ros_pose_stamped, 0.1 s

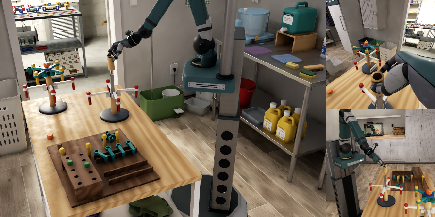R 549 53 352, 42 51 -75, 77 -64 -1, 15, tips 15 26 124, 15 69 125, 7 44 63. Base. Camera -40 1785 978, 15 -88 -46, -98 -17 0
pose: {position: {x: 0.5493, y: 0.0532, z: 0.3520}, orientation: {x: -0.846, y: -0.398, z: -0.318, w: 0.154}}
gripper: {position: 0.0154}
thumb: {thumb_x: 0.0151, thumb_y: 0.0262, thumb_z: 0.1244}
index: {index_x: 0.0151, index_y: 0.0690, index_z: 0.1252}
middle: {middle_x: 0.0067, middle_y: 0.0441, middle_z: 0.0629}
base: {forward: 0.0000, left: 0.0000, turn_left: 0.000}

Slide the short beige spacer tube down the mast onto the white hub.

pose: {position: {x: 0.5502, y: 0.0504, z: 0.3517}, orientation: {x: -0.847, y: -0.398, z: -0.317, w: 0.152}}
gripper: {position: 0.0008}
thumb: {thumb_x: 0.0161, thumb_y: 0.0362, thumb_z: 0.1216}
index: {index_x: 0.0163, index_y: 0.0587, index_z: 0.1231}
middle: {middle_x: 0.0067, middle_y: 0.0441, middle_z: 0.0628}
